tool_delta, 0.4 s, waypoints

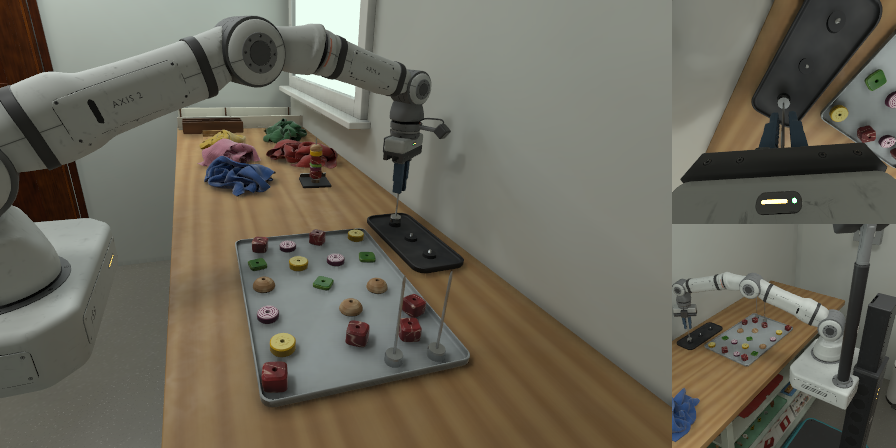R 164 304 883, 1 100 0, -55 1 -84, 13. Base. Camera 412, 2 42 91, 100 -4 0

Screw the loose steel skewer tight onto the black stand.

R500500500500500495487 B500500500
